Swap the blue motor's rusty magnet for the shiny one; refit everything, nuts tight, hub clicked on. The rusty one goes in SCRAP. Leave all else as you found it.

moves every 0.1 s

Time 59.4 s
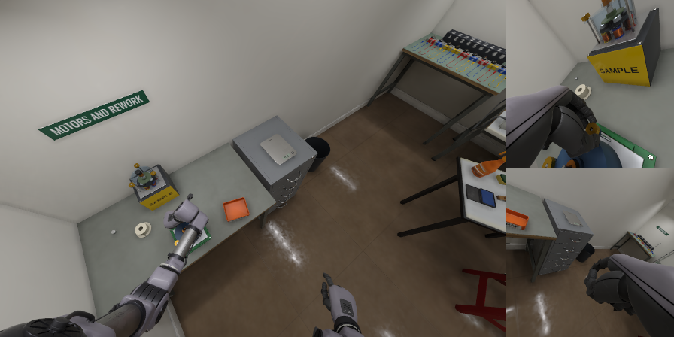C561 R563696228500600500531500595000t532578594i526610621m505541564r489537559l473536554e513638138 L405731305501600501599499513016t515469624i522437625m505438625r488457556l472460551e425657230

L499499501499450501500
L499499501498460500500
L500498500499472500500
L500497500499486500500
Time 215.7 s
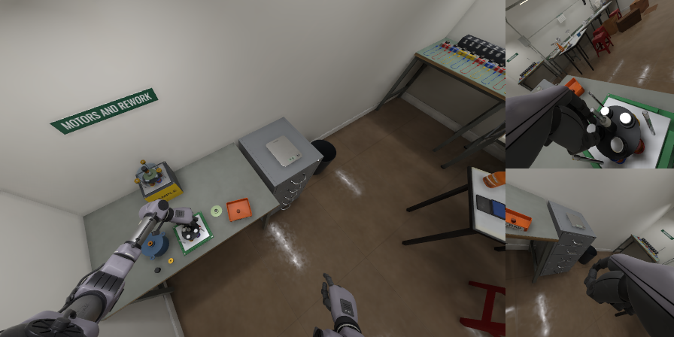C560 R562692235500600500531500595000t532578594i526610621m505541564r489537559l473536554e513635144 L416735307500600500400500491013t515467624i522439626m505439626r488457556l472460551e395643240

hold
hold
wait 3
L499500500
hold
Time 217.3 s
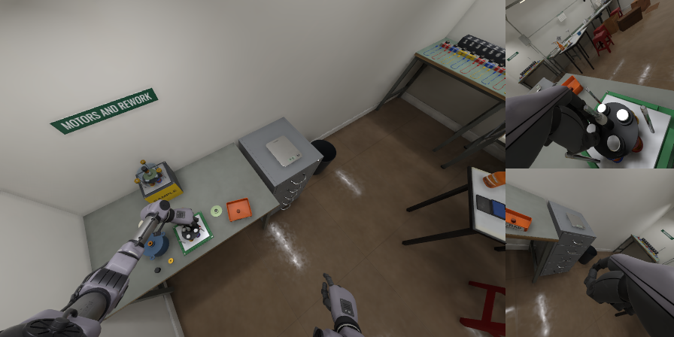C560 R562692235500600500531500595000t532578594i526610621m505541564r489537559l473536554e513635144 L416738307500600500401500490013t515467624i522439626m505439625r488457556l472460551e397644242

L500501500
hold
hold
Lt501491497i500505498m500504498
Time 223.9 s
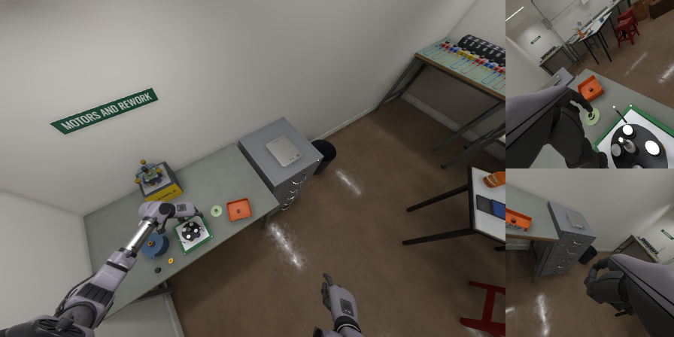C560 R562692235500600500531500595000t532578594i526610621m505541564r489537559l473536554e513635144 L423725313500600499408500461045t515494622i524412624m505457574r489460566l473462559e392642233

L534529526501461501500t500489486i499510488
L537531528501458501500t500490489i499509488
L537530528501458501500t500490494i499509492
L531525524501465501500t501496498i500504497
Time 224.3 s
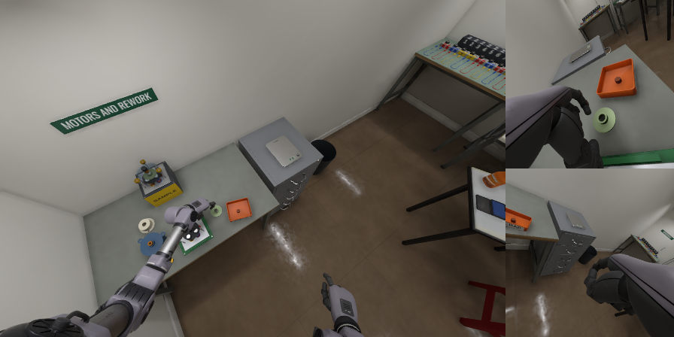C560 R562692235500600500531500595000t532578594i526610621m505541564r489537559l473536554e513635144 L437737324500600499444499417025t515481609i523425610m505457574r489460566l473462559e415651233

L527521520501471501500t501497499i500503499
L520515515501479501500t500499500
L513509509501486501500t500496500i500504499m500500499r500500499l500500499
L505504504t500499500i500501500m500499500r500499500l500501500
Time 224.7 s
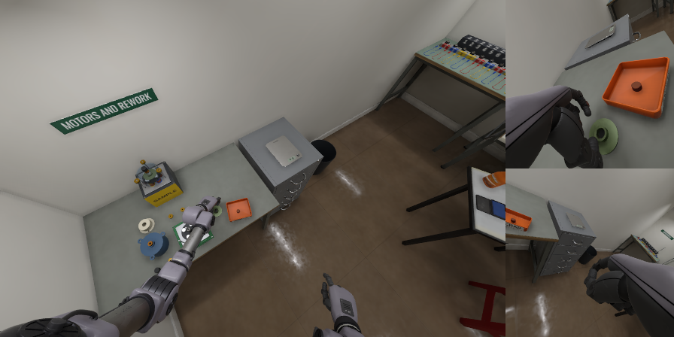C560 R562692235500600500531500595000t532578594i526610621m505541564r489537559l473536554e513635144 L445743329500600499468499405021t516478608i523428609m505457574r489460566l473462559e430653237

Lt500498499i500502499m500500499r500500499
Lt500501500i500500501m500500501r500500501
Lt499500500i500502500m500501500r500501500
Lt500501500i500500501m500500501
hold
Li500499500
Lr500499500
L500501500
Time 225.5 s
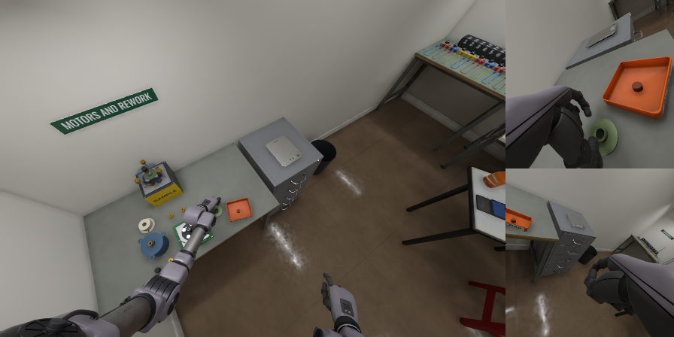C560 R562692235500600500531500595000t532578594i526610621m505541564r489537559l473536554e514635144 L445743329500600500468500405021t516479608i523428610m505456575r489460566l473463559e431653238

L499507501
L498513502500499499500
L498519502
L499522501
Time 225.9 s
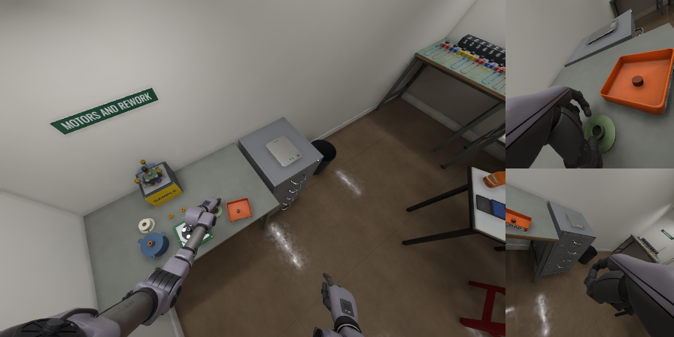C560 R562692235500600500531500595000t532578594i526610621m505541564r489537559l473536554e514635144 L444749330500600500469500405021t516479608i523428610m505456575r489460566l473463559e432653242

L500519500
L500513500
hold
hold
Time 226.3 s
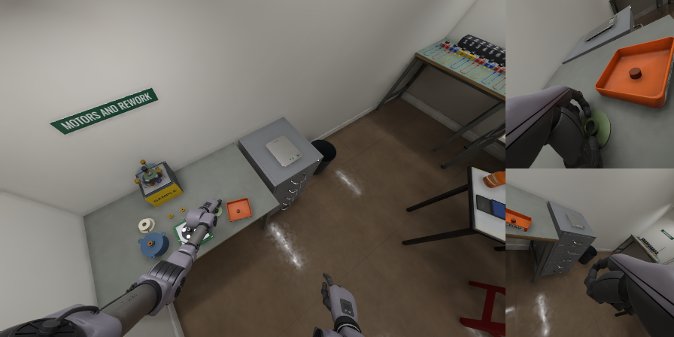C560 R562692235500600500531500595000t532578594i526610621m505541564r489537559l473536554e513635144 L444754330500600500469500405021t516479608i523428610m505456575r489460566l473463559e434652247

hold
Lt500498500i500502500
Lt500495500i500505500
hold
Li500505500
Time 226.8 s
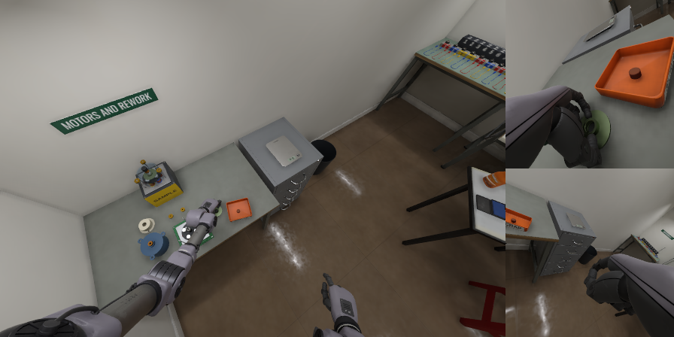C560 R562692235500600500531500595000t532578594i526610621m505541564r489537559l473536554e514635144 L444754330500600500469500405015t516474608i523433610m505456575r489460566l473463559e434652247

Li500505500
Lt500499500i500505500
Lt500502500i500501499m500500499
Lt500499499i500502498m500500498r500500499l500499499
Lt501495498i500504497m500500497r500500497l500500497
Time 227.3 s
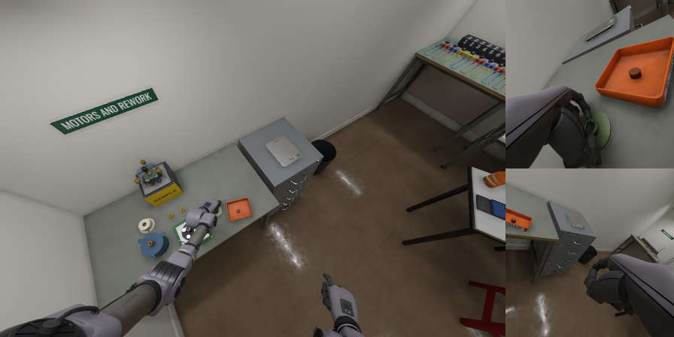C560 R562692235500600500531500595000t532578594i526610621m505541564r489537559l473536554e514635144 L444754329500600500469500405013t516475608i522436609m505456573r489460565l473462559e434652247

Lm500500497
L500500500t501494498i500506498m500500497r500500497l500500498
Lt500494499m500500497r500500497l500500498
Lm500500497l500500498
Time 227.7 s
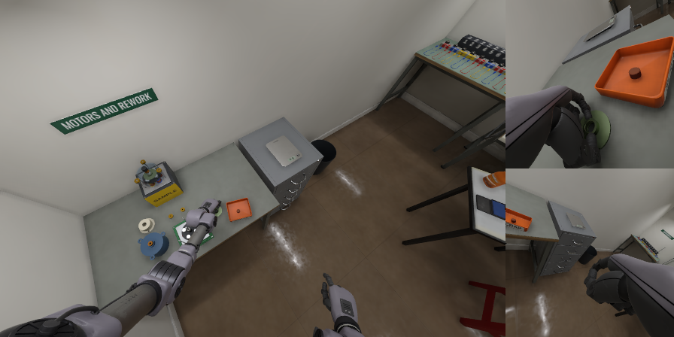C560 R562692235500600500531500595000t532578594i526610621m505541564r489537559l473536554e514635144 L444754330500600500469500405012t515473608i522437609m505456569r489460561l473463555e434652247

Li500506498m500500497r500500497l500500498
L500499500t501494498m500500497l500499498
L500493500500501500500m500500497r500499497l500499498
L500485500500504500500
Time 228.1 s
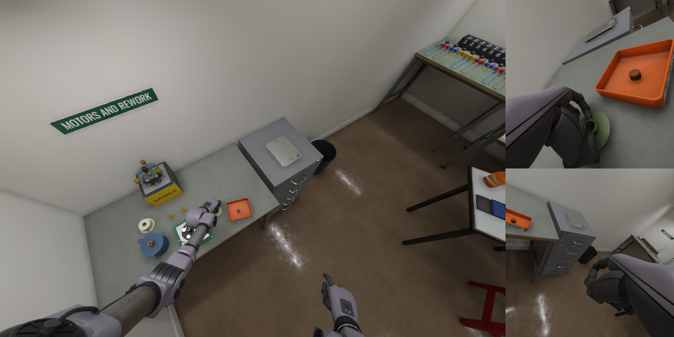C560 R562692235500600500531500595000t532578594i526610621m505541564r489537559l473536554e514635144 L444752330500600500468500405011t515473608i522437609m505456565r488459558l473462553e434652246

L499475500500511500500m500500497r500499498l500499498
L499465501500519500500
L499454501500528500500
L498447498500535500500m500499499r500499499l500499499
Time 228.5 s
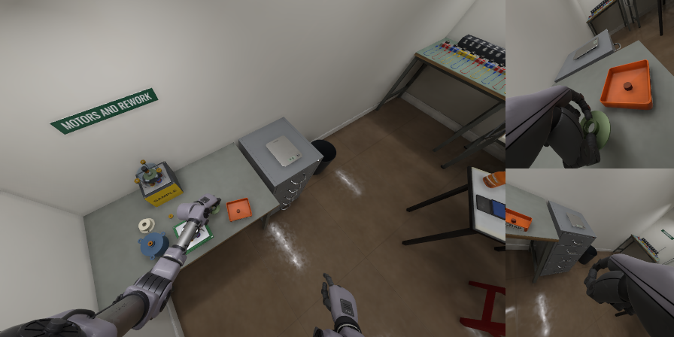C560 R562692235500600500531500595000t532578594i526610621m505541564r489537559l473536554e514635144 L444736329500600500441500419011t515473608i522437609m505456563r488458556l472461551e425653239

L492444491500543500500
L483450482500547499500
L472465471499547499500
L464479462499545499500
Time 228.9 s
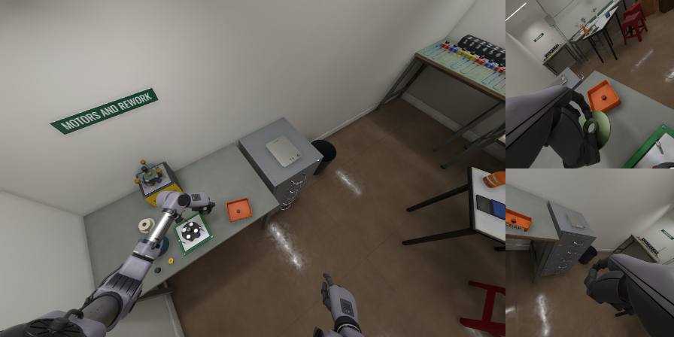C560 R562692235500600500531500595000t532578594i526610621m505541564r489537559l473536554e514635144 L436719321499600501405499470012t515473608i522437609m505455562r488457556l472460550e406648239

L460491457498542499500
L459498458498539499500
L465503464499533499500
L472506471499528499500
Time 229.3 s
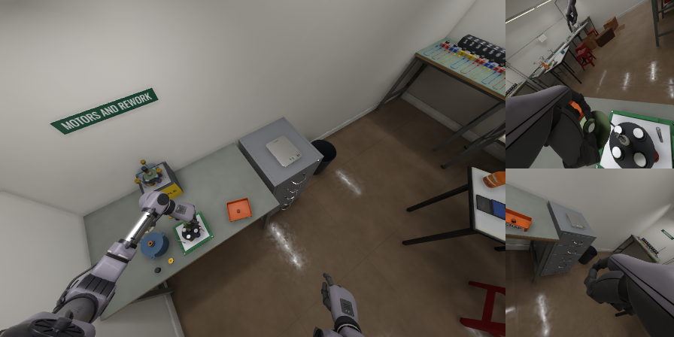C560 R562692235500600500531500595000t532578594i526610621m505541564r489537559l473536554e514635144 L421718305500600501402500521012t515473608i522437609m505455562r488457556l472460550e391641239

L481509480499522500500
L490509490499515500500
L497506497499507500500
hold
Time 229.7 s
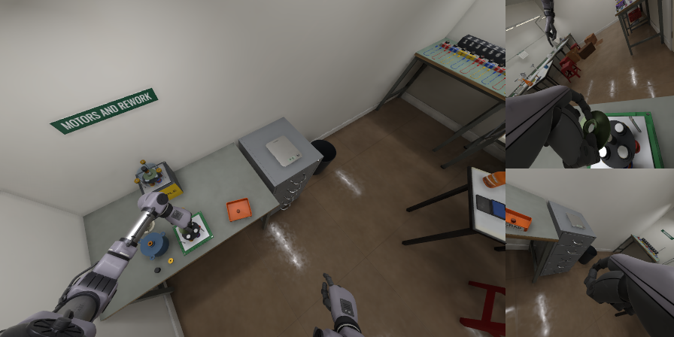C560 R562692235500600500531500595000t532578594i526610621m505541564r489537559l473536554e513635144 L417721301501600500408501538012t515473608i522437609m505455562r488457556l472460550e392641240

hold
hold
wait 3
L499506499
L499513499501500500500
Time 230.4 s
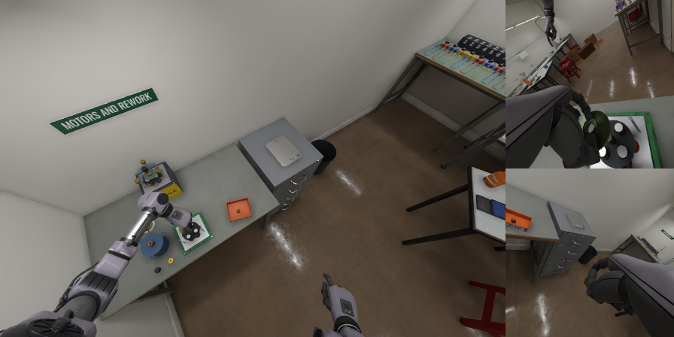C560 R562692235500600500531500595000t532578594i526610621m505541564r489537559l473536554e514635144 L417722301500600499408500538012t515473608i522437609m505455562r488457556l472460550e392642240

L499520499
L500524500
L500522500500500501500
L501516500
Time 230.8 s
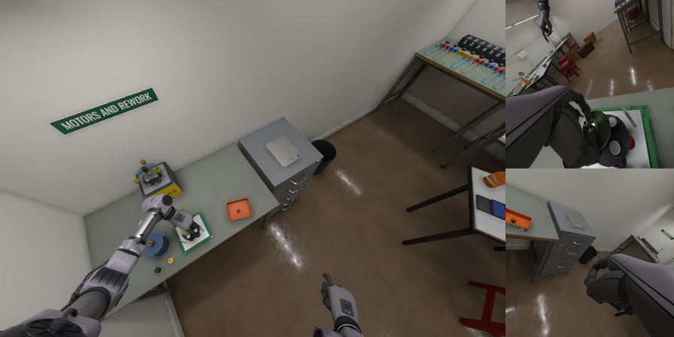C560 R562692235500600500531500595000t532578594i526610621m505541564r489537559l473536554e513635144 L417731300500600500408500538012t515473608i522437609m505455562r488457556l472460550e398644243

L500513500
L500512500
L500510500
L500509500
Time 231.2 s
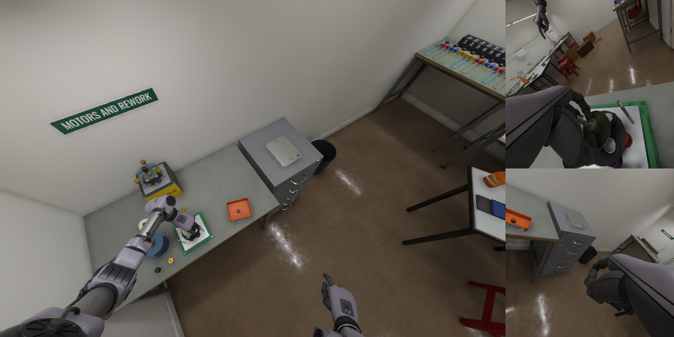C560 R562692235500600500531500595000t532578594i526610621m505541564r489537559l473536554e513635144 L417736300500600500408500538012t515473608i522437609m505455562r488457556l472460550e402645246

L500508499
L500506500
L500503500
Lt502494498i499507497
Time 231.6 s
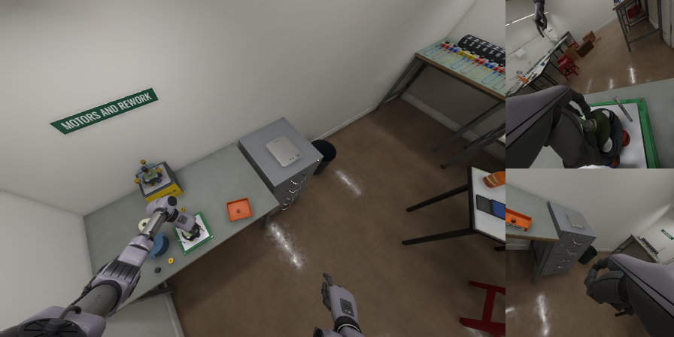C560 R562692235500600500531500595000t532578594i526610621m505541564r489537559l473536554e513635144 L417739300500600500408500538012t515473608i522437609m505455562r488457556l472460550e404645247

L500500500
hold
Lt501496499i499505498
L500500500t500498499i500502499
